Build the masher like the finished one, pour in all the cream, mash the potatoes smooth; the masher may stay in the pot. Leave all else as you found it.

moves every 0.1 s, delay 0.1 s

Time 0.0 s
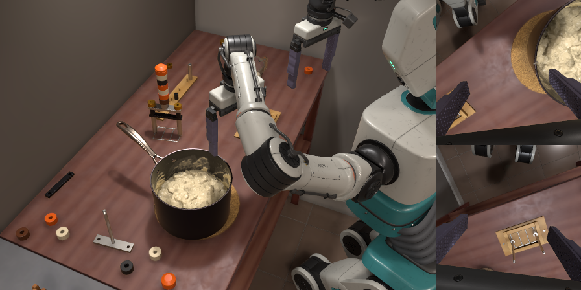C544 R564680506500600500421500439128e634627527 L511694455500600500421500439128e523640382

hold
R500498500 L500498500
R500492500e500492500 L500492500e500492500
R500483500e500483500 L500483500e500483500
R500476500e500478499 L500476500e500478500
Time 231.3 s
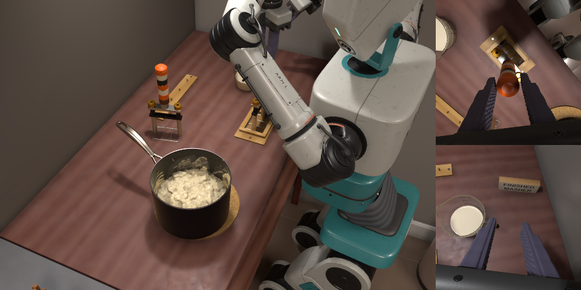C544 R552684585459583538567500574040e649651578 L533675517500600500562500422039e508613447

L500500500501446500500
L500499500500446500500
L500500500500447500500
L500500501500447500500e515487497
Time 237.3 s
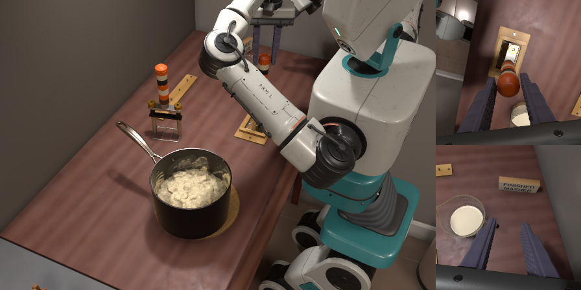C544 R552684585459583538567500574040e649651578 L533676517500600500400500500039e501627452

hold
L500499500500478500500e502492496
L500499500500455499500
L500500500500447500500
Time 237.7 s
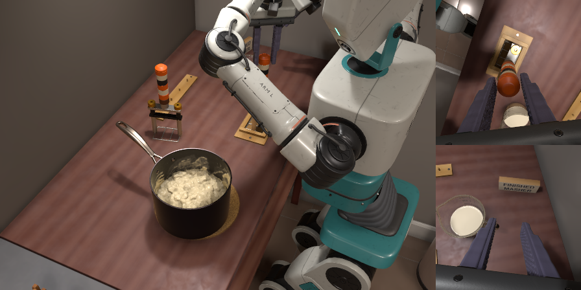C544 R552684585459583538567500574040e649651578 L533676517500600500403500478039e502626451

L500500500500446500500
L500500500500446500500
L500500500500446500500e505486494
L500500500500447500500
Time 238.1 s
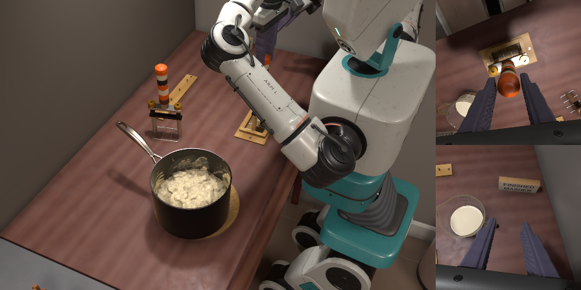C544 R552684585459583538567500574040e649651578 L533676517500600500449499414039e503622450

L500499500501447500500
L500500500501446500500
L500500500500446499500e508487495
L500500500500446499500
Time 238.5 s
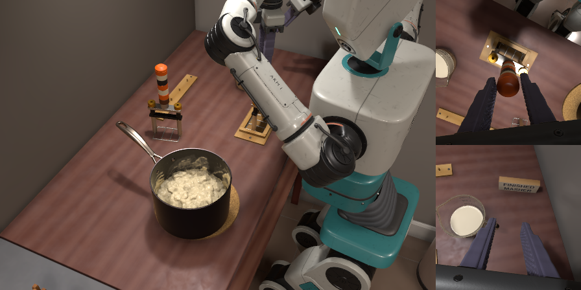C544 R552684585459583538567500574040e649650578 L533676517499600500527500404039e506616447

L500500500500447500500
L500500500500447500500
L500500500500446500500e512486495
L500500500500446500500
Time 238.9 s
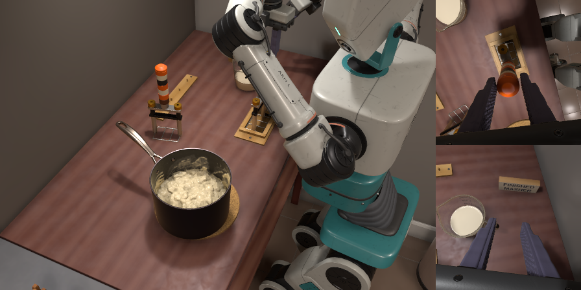C544 R552684585459583538567500574040e649650578 L533676517500600500588500453039e510611446

L501499500500447500500
L500500501501447500500
L500500500501446500500e517486496
L500500500500446500500
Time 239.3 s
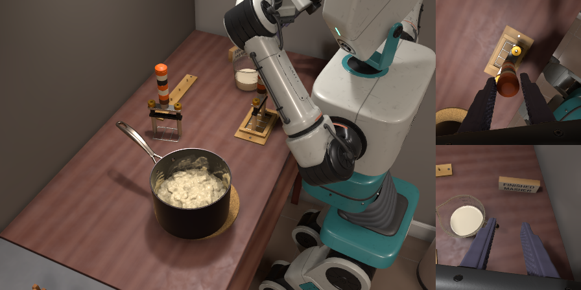C544 R552684585459583538567500574040e649650578 L533676517500600500595500531039e515605444

L500499500500447500500
L500500500500447500500
L500500500500447500500e520488499
L500500500500446500500e514492499
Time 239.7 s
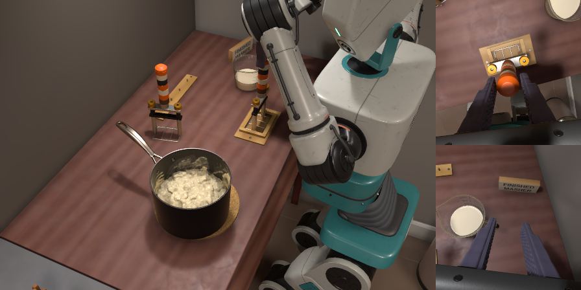C544 R552684585459583538567500574040e649651578 L533676517500600500543500590039e523600443

L500500500500446500500e505497500
L500500500500447499500e503499500
L500500500500447499500e503499500
L500500500500446500500e501500500
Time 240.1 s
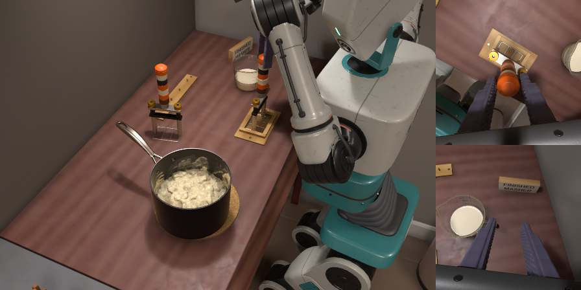C544 R552684585459583538567500574040e649650578 L533676517500600500475500597039e527597443

L500500500500450500500
L500500500500469500500
L501500500500489500500
L500500500
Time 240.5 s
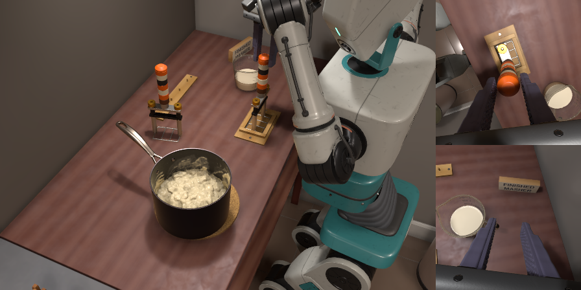C544 R552684585459583538567500574040e649651578 L533676517500600500419500559039e530597443

L499500500500500500461
hold
hold
hold
